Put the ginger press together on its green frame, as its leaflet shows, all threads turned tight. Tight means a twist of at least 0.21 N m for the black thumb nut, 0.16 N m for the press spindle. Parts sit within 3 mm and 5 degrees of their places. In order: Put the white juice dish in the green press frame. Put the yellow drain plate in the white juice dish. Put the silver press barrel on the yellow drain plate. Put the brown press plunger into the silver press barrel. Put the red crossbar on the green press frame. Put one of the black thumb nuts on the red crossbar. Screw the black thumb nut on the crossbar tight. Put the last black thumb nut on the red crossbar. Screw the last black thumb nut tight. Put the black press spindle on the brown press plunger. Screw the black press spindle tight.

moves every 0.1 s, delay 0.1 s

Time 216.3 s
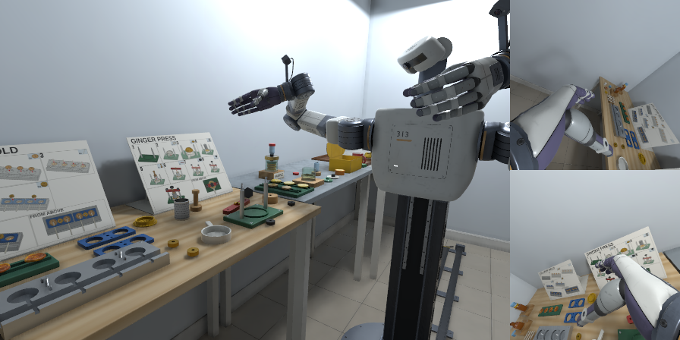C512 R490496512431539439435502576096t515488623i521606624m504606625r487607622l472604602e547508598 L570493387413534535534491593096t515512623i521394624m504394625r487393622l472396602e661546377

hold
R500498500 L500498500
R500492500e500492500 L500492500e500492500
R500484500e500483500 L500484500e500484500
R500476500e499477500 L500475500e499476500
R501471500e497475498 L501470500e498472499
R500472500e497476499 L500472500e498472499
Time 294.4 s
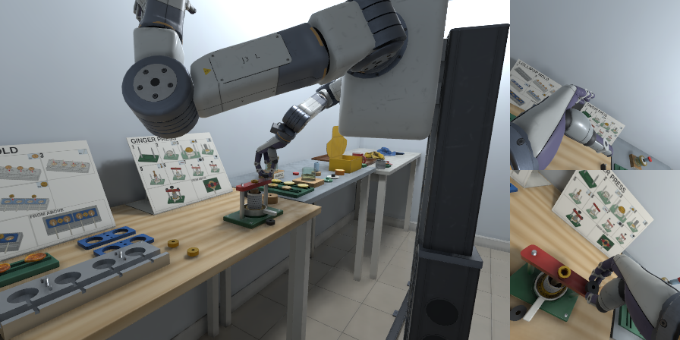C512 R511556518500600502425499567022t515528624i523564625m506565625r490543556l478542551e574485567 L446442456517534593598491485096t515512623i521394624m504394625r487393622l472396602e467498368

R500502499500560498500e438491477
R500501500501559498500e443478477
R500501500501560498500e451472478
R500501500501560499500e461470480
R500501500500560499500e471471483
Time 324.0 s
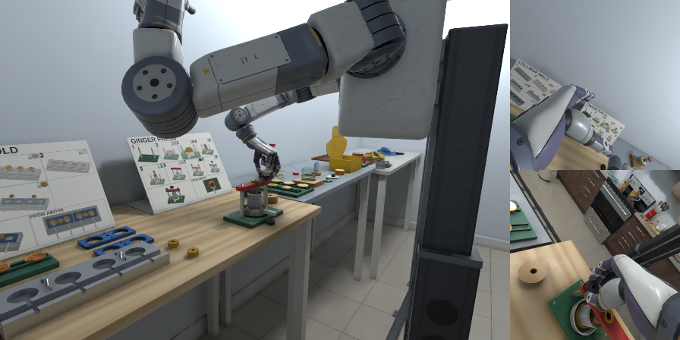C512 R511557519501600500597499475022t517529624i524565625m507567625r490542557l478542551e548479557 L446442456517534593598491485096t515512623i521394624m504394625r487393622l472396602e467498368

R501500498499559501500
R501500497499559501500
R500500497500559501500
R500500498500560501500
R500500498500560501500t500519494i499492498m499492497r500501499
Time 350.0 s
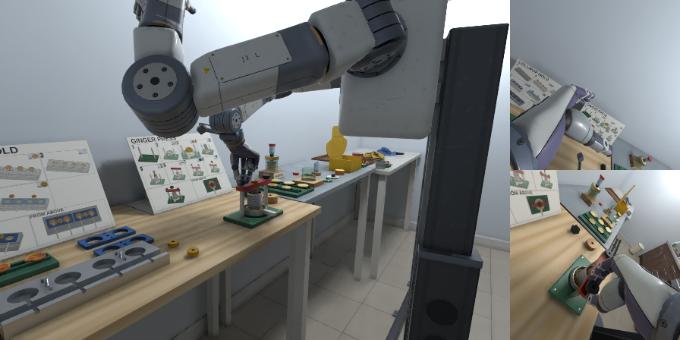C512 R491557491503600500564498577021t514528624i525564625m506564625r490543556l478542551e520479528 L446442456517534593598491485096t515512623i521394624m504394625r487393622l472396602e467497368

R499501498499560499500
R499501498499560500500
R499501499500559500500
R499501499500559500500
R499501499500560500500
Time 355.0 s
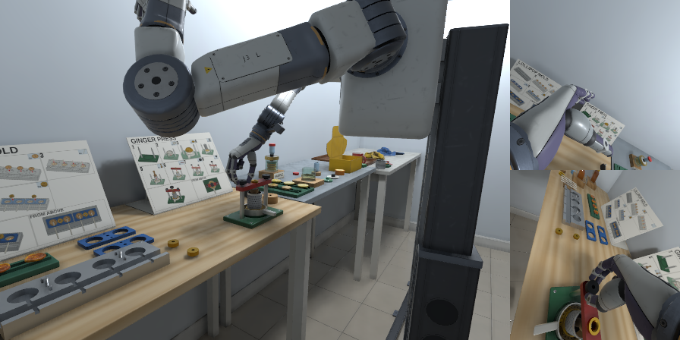C512 R491556491500600500409500459025t516527625i524566625m506567626r490540566l479539560e550460558 L446442456517534593598491485096t515512623i521394624m504394625r487393622l472396602e467497368

Rt501517495i499494498m500491497r500500497l501500497
R499500500499501500500t501514496i499495499m500494498
R498500500500516500500t501515495m500493497r500500497l501500497
R498500499500537500500i499495498r500500497
R499500500500553500500t501517495i499494498m500492497r500500497l500500498e490540495
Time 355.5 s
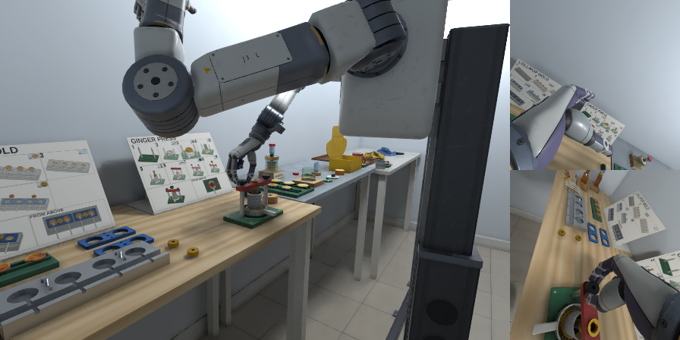C512 R491556491501600500405500468023t515528624i523564625m506566625r490540562l479539556e551466559 L446442456517534593598491485096t515512623i521394624m504394625r487393622l472396602e467497368

R499500500500559500500t502520494i499494498r500500497l500500498
R499499500501560500500t503522493i499493498m499490496r500500497l500501498
R499499500501560500500i499492498l500501498
R499499500501560500500r500501498l500501498
R500500500501560499500l500501498e464518464
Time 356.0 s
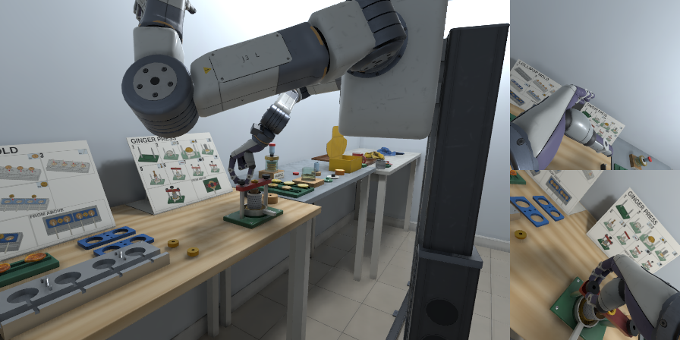C512 R491556491500600499414501551022t515528624i524564625m506566625r491540558l479540553e540479551 L446442456517534593598491485096t515512623i521394624m504394625r487393622l472396602e467497368

R500500500501560499500e461498461
R500500500501560499500r499501499l500501499e462480461
R501499500501560499500e470482466
R501499500501560499500e479489473
R501500500501559499500r500502499e486495480
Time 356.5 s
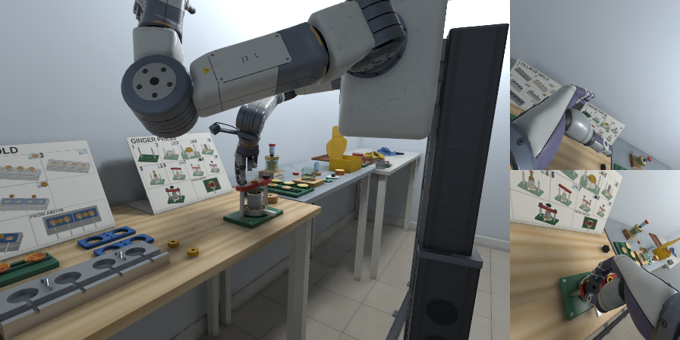C512 R490556491500600499495501600022t515529624i524564625m505566625r490541556l478542551e524478534 L446442456517534593598491485096t515512623i521394624m504394625r487393622l472396602e467497368

R501499500500559500500e492500488
R501499499500559500500e497501495
R501499499500559500500e500502500
R501499499500558499500
R501499499499559500500t501519494
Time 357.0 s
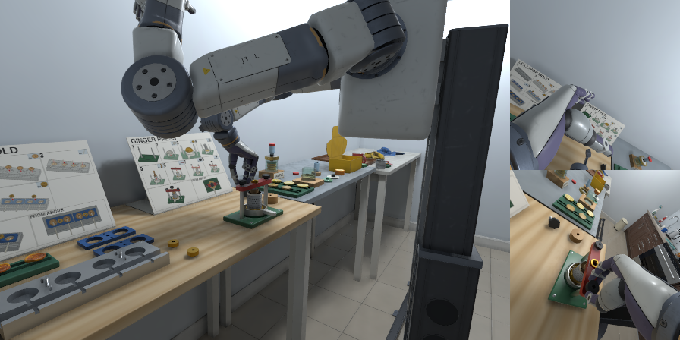C512 R490556491500600500580500560022t516529624i524565625m506566625r490543556l478542551e521478528 L446442456517534593598491485096t515512623i521394624m504394625r487393622l472396602e467497368

R501500498499559500500t500514496i499493498m500493498
R501499498500559500500t500516495i498492497m500492497
R501499498500559500500t500519494i498491497m500491497
R501500498500559500500t500520493i498490497m500490496
R501500498499558500500
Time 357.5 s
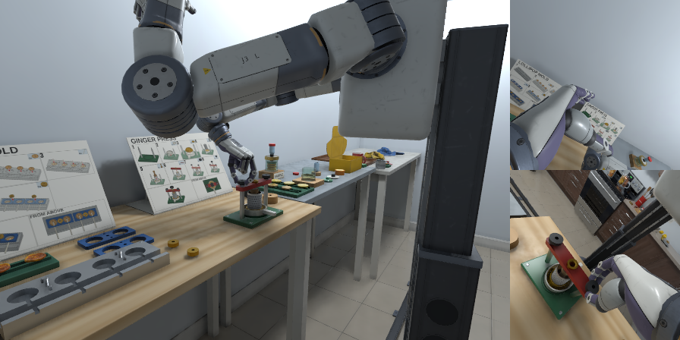C512 R491556491500600500594500466022t517529624i524565625m506566625r490543556l478542551e528483538 L446442456517534593598491485096t515512623i521394624m504394625r487393622l472396602e467497368

R500499498499559500500
R500499497500559501500m500491497
R500499497500559501500t500519494i499492497m500492497
R499499498500557501500t500509498i499496499m500496499
R499500498500557500500t500499500i500501500m500501500
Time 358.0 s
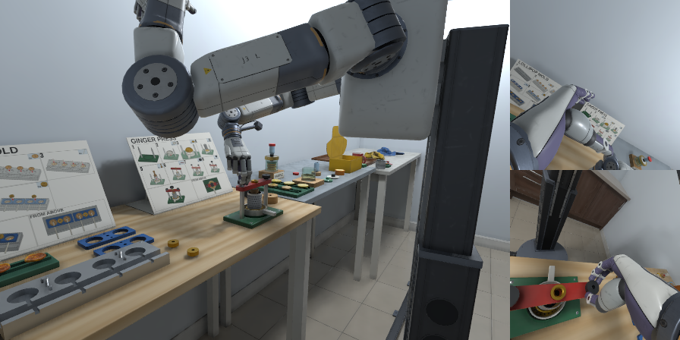C512 R491557491501600500515500401022t516528624i524564624m506565625r490543556l478542551e550484557 L446442456517534593598491485096t515512623i521394624m504394625r487393622l472396602e467497368

R499499498499543501500t500498500i500503500m500503500
R499499498499523501500t500497500i500504500m500504500
hold
hold
Rt501501499
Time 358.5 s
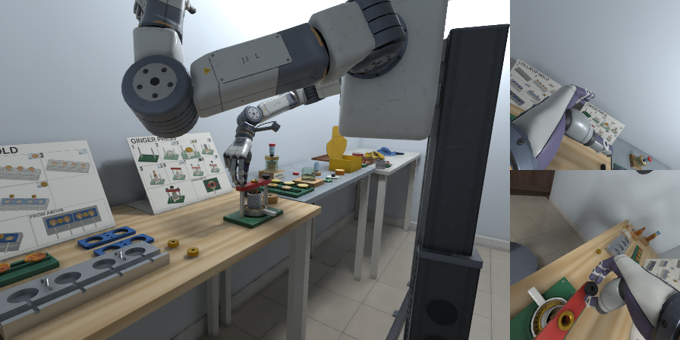C512 R490556491500600499467499406031t516523624i524568625m506569625r490543556l478542551e556481561 L446442456517534593598491485096t515512623i521394624m504394625r487393622l472396602e467497368

Rt501502499
R501500500
R501500500
hold
Rt501502500
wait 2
R500501500500478500500e491514493
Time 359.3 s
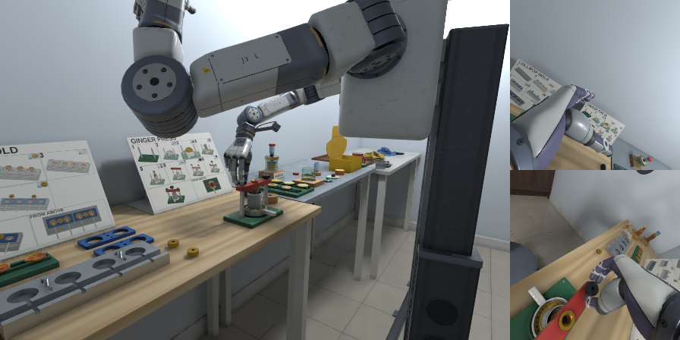C512 R491556491500600499468499405031t516524624i524569625m506570625r490543556l478542551e557481561 L446442456517534593598491485096t515512623i521394624m504394625r487393622l472396602e467497368

R500501500500457500500t502502500
R500500499500443500500t501501500
R499499499500441500500
R499500499500440500500t499500500
R500500499500440500500
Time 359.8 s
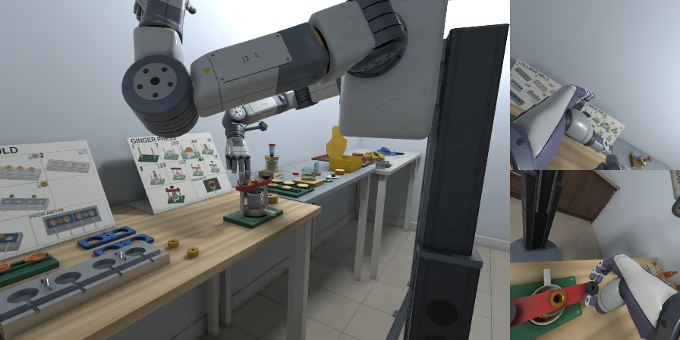C512 R491557491500600500530500405030t518525624i524569625m506570625r490543556l478542551e546486554 L446442456517534593598491485096t515512623i521394624m504394625r487393622l472396602e467497368

R500499500500441500500t498500500
R500499500501441500500
R500500500501440500500
R500500500501440500500
R500500500501440500500
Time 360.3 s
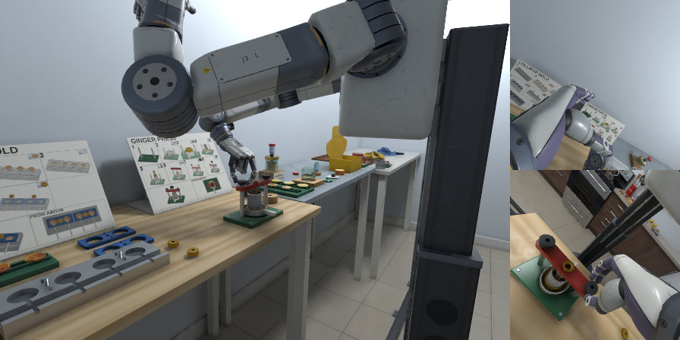C512 R491557491500600499598500482031t516524624i524569625m506570625r490543556l478542551e526485535 L446442456517534593598491485096t515512623i521394624m504394625r487393622l472396602e467497368

R500499500501441500500
R500500501501441500500t500499500r500499502l500499501
R500500501501442500500t499499500i500501500r500498504l500498504
R500500501500441500500m500501500r500499503l501497504e493479493
R500500500500441500500r500499506l501499505
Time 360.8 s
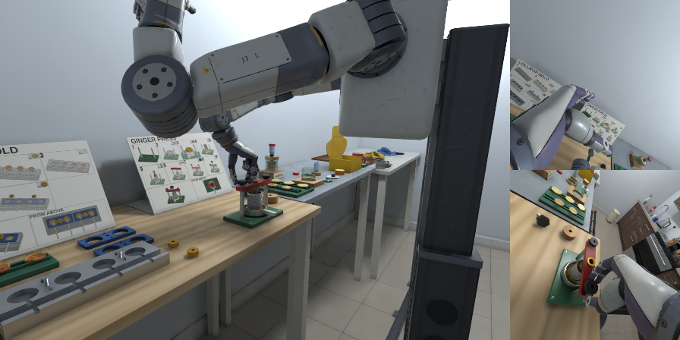C512 R491557491500600499576500565031t516524624i524569625m506570625r490542558l478541552e521480529 L446442456517534593598491485096t515512623i521394624m504394625r487393622l472396602e467497368

R500500500500442500500
R500500500500442500500i500501500r500500504l500500503e506482511
R500500500500441500500r500500502
R500500500499441500500r500500502l500500502
R500500500499442500500
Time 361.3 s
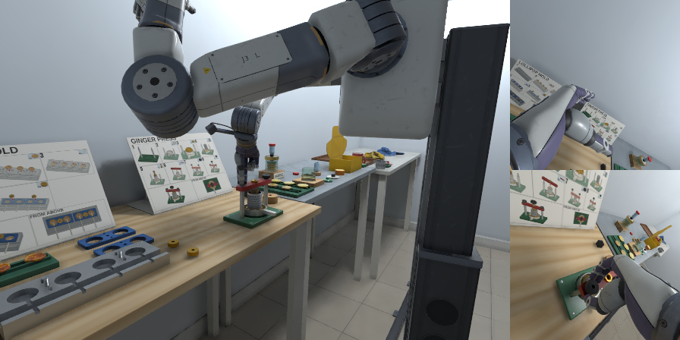C512 R491557491501600500489500599033t515523624i524570625m506571625r490541564l478539558e522470531 L446442455517534593598491485096t515512623i521394624m504394625r487393622l472396602e467497368

R500499500500442501500
R500500500500441501500
R501500500499441500500e536489537
R501500500499442500500e550510548
R500500501499442500500t500504500i500497500m500496500e558523550
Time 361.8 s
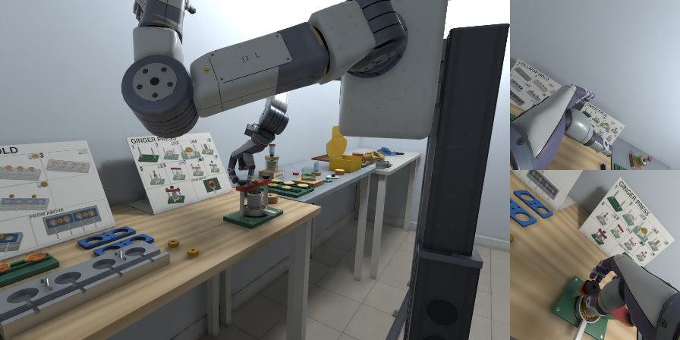C512 R491557490501600500411501546033t515523624i524571625m506571625r490541566l478539559e532459544 L446442455517534593598491485096t515512623i521394624m504394625r487393622l472396602e467497368

R499500502499442501500e551514538
R499500502499445501500m500495500
R498499500499463501500t499503500i500497501m500501500
R498499499499484501500
Rt500499500i500496500
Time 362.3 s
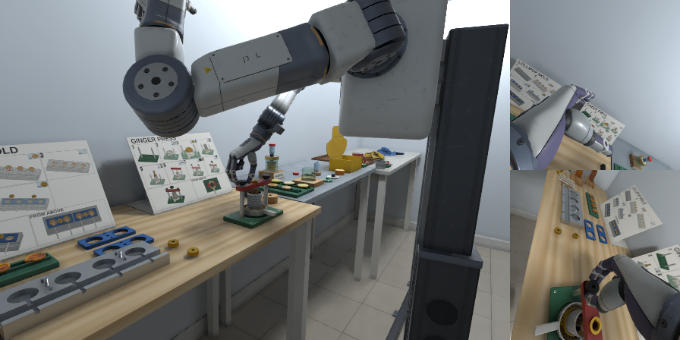C512 R491557491501600500408501460026t515527624i524568625m506568625r490541566l478539559e549460558 L446442456517534593598491485096t515512623i521394624m504394625r487393622l472396602e467497368

Ri500494500
Ri500494500
Rt500502500i499499500m500499500
Rt501509498i498497498m500496499r500500499l501500499
R499500501t501517496i498493497m500493498r500500497l501500497
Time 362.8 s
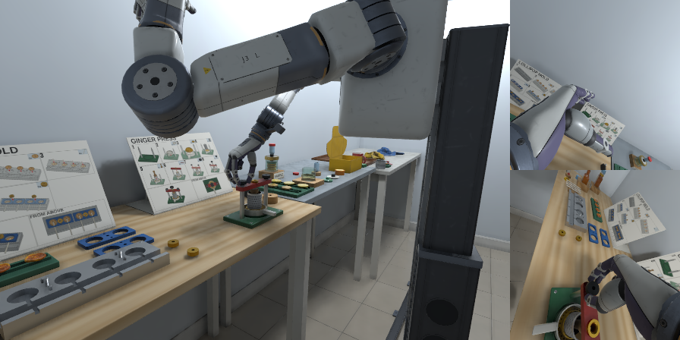C512 R491556491500600499409500458026t515525624i525563626m506569625r490541566l478539559e550460558 L446442456517534593598491485096t515512623i521394624m504394625r487393622l472396602e467497368

R499500501t502521494i499490497m500492497
Rt501515496i499492498m500495498r500500497l501500497
Rt501517495i498491497m500494498r500500497
Rt501519494i498490496m500493497l500500498
Rt502521493i498489496m500492497r500500497l500500498
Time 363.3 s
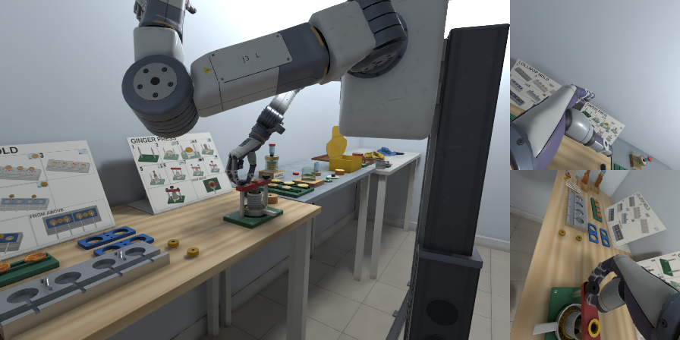C512 R491557491500600499409500458022t515528624i524563625m506566624r490541561l479539555e550460558 L446442456517534593598491485096t515512623i521394624m504394625r487393622l472396602e467497368

R498500501500511500500l500500498
R498500501500532500500r500501497l500501498
R498500501501550500500l500501498e491537497 Le500499500
R499500501501559500500
R499500500501559500500r499501499l500501499
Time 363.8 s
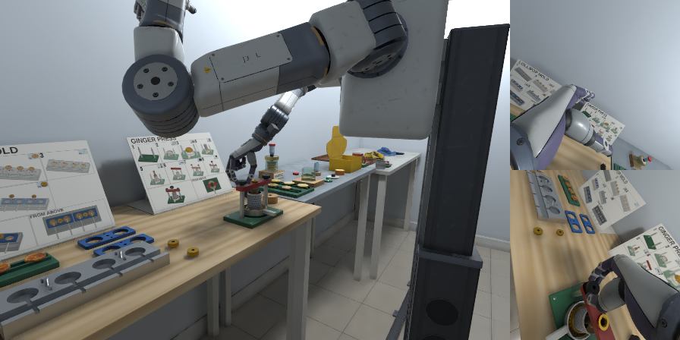C512 R491557491501600499401501511022t515528624i524563625m506566624r490541557l479540552e547472557 L446442456517534593598491485096t515512623i521394624m504394625r487393622l472396602e467497368

R499500501501559500500
R499500501501559500500
R500500501501560499500r500501499e465521465
R501500501501560499500t502517495i499491497m499494498e462501461
R501500500501559499500t501515496i499492498r500501499l500501499e462480461
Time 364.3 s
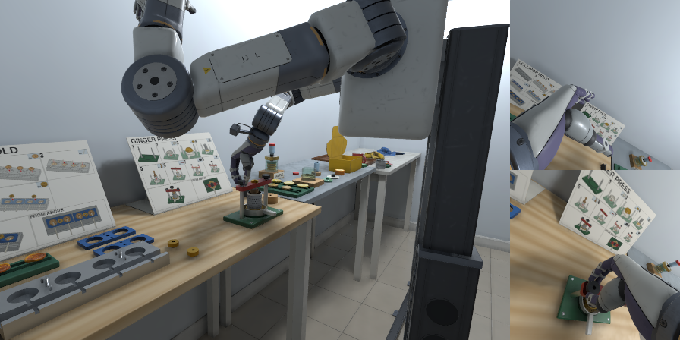C512 R490557491500600499446501584022t514528624i524563625m506567624r490542556l478541551e534483545 L446442456517534593598491485096t515512623i521394624m504394625r487393622l472396602e467497368

R501500500501558500500t501514496m500495498e470483466
R501500500501559500500e479491473
R502500500500559499500t502514496i498491497m500493498e486497480
R502500500500559499500e490498485
R501500499500558499500t503516495i498490496m499492497
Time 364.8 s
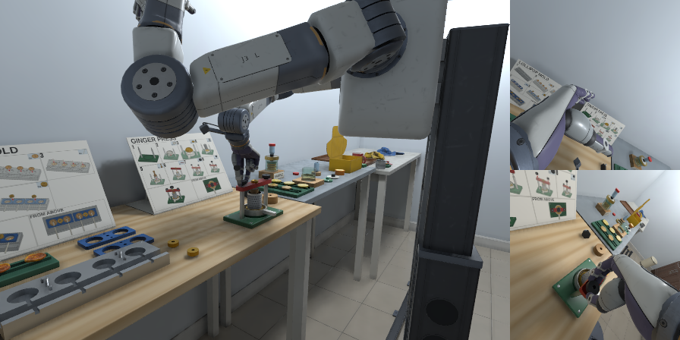C512 R490557491500600500539500592022t514528624i525564625m506567625r490543556l478542550e522477530 L446442456517534593598491485096t515512623i521394624m504394625r487393622l472396602e467497368

R501500499500559500500t503519494i498489496m500492497
R502500498499559500500t503520494i497488497m500491497
R502500498499559500500t502519494i497487496
R501500498499559500500
R501500498500559500500
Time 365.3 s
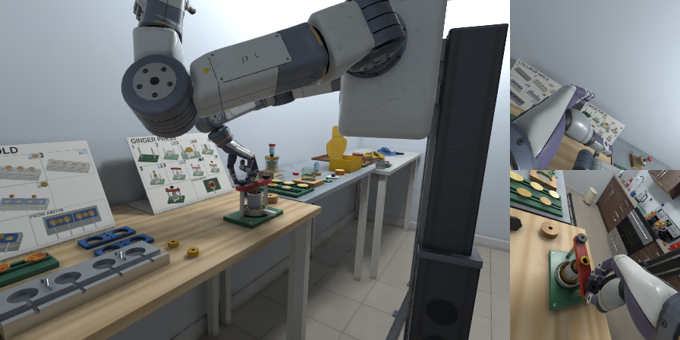C512 R491557491501600500600499509022t516529624i524564625m506567625r490543556l478542550e524484533 L446442456517534593598491485096t515512623i521394624m504394625r487393622l472396602e467497368

R500500498500559501500e524507528
R500500497500559501500
R500500497499559501500e537510535
R499500498499559501500
R499500498499559501500
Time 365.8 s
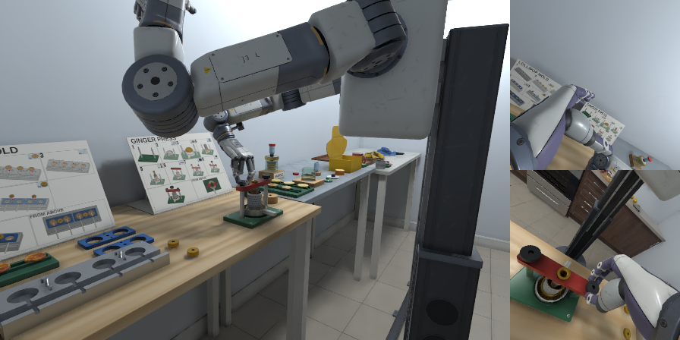C512 R491557491501600500571500429022t516528624i524564625m506566624r490543556l478542550e534487544 L446442456517534593598491485096t515512623i521394624m504394625r487393622l472396602e467497368

R499500498500559501500t500520493i498488496
R499500498500559501500t500510497i499494498m500496498
R498500499500558501500t501500500i500501500m500500501
R498499499500547502500t501498500i500503500m500502500
R498499499499528501500t500497500i500505500m500505500
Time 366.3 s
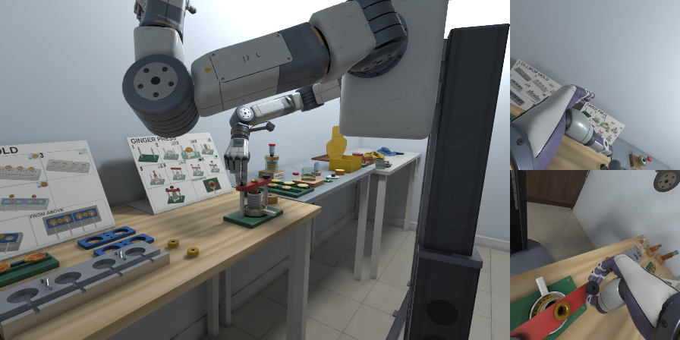C512 R491557491501600500483501402025t516526624i525564625m506566625r490543556l478542550e554488559 L446442456517534593598491485096t515512623i521394624m504394625r487393622l472396602e467497368

Rm500504500
Rm500501500
hold
Rt501500500
R501500500
R501500500
R501500500
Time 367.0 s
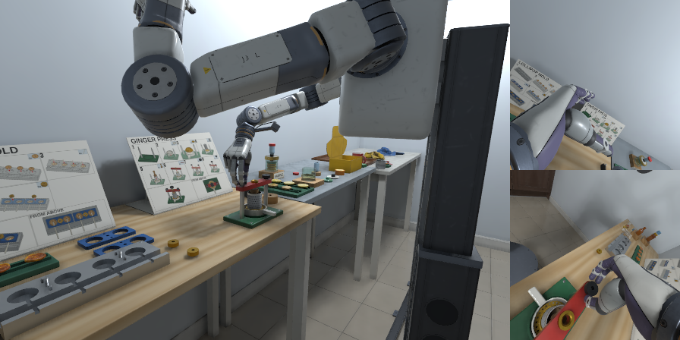C512 R491557491501600499468499405031t516523624i525568625m506569625r490543556l478542550e558486561 L446442456517534593598491485096t515512623i521394624m504394625r487393622l472396602e467497368

R501500500
hold
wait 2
R500500500501478500500i500502500r500499501l500499501e489509493
R500501500501457500500t499500500m500501500r500498504l500498503
R499500499499443500500i499502500l501497504
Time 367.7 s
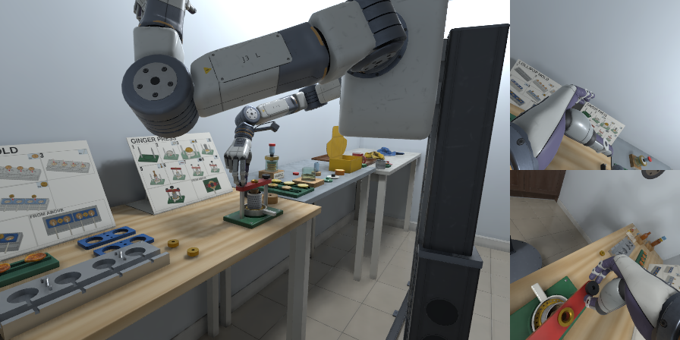C512 R491557491500600500493501400032t516523624i525570625m506569625r490542557l478541552e555489559 L446442456517534593598491485096t515512623i521394624m504394625r487393622l472396602e467497368

R499500500499441500500r500499507l501499504
R499499499499440500500
R500500499500441500500r500500504l500500502
R500499500500441500500r500500502l500500502
R500500501501441500500m500501500r500500502
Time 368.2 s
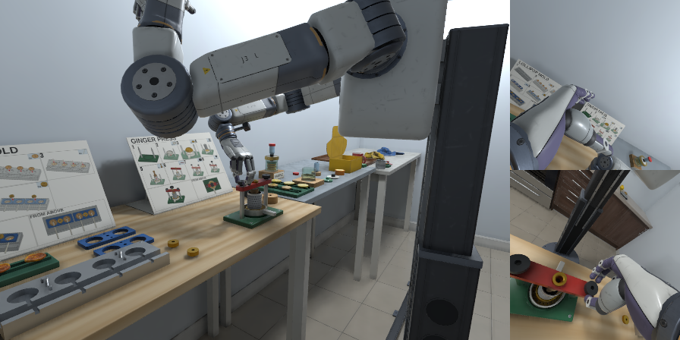C512 R491557491500600499578499438033t515523624i524571625m506570625r490541564l478540557e535490544 L446442456517534593598491485096t515512623i521394624m504394625r487393622l472396602e467497368

R500500500501441500500l501500502
R500500500501441500500
R500500500501440501500e477484475
R500500500501440501500l500500501e481478479 Le500502503
R500499501501441500500
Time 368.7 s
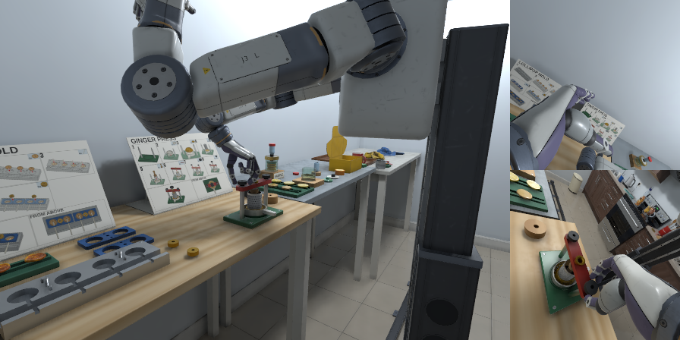C512 R491557491500600499598500521033t515523624i524571625m506571625r490541566l479540559e525486533 L446442456517534593598491485096t515512623i521394624m504394625r487393622l472396602e467497368

R500500501500441500500
R499500501500441500500
R500500500500441500500
R500500499500441500500
R500500500500442500500
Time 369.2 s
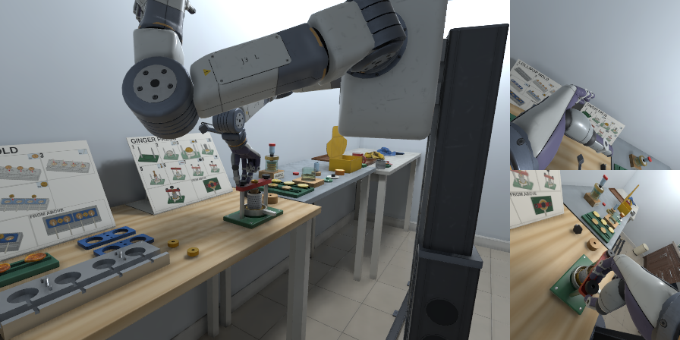C512 R491557491500600499527500596034t515523624i524571625m506571625r490541566l478540559e521475530 L446442456517534593598491485096t515512623i521394624m504394625r487393622l472396602e467498369

R500500500500442500500
R501500500500442500500e514483521
R501500500500442500500
R500500500500442500500e523482529
R499499501499442501500
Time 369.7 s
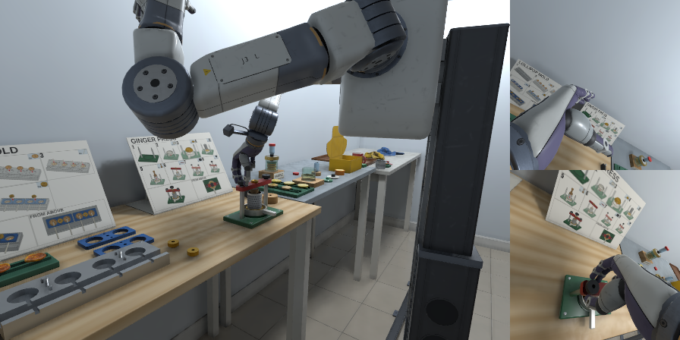C512 R491557491501600500435501576034t515523624i524571625m506571625r490541566l478540559e527465539 L446442456517534593598491485096t515512623i521394624m504394625r487393622l472396602e467498369

R500499500499442500500e535485535
R501500500499441500500e548502544
R501500500499441500500t500504500i500496500m500496500e555516545
R500500502499441501500e551512537
R499500502499445501500t500504500i500496500m500501500
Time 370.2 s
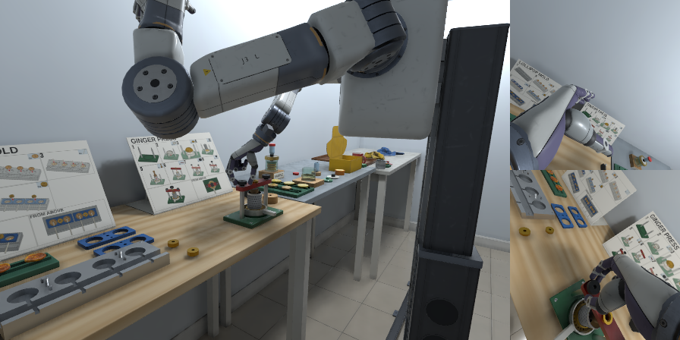C512 R491557490502600500400502499030t515525624i524569625m506570625r490541566l478540559e543464554 L446442456517534593598491485096t515512623i521394624m504394625r487393622l472396602e467498369

R498500501499463501500t500503500i500496500m500503500
R498499500499483501500t500503500i500501500
Rt499500500
Rt500505499i500498500m500497500r500500499
Rt501512497i499493499m500494499r500500497l501500498
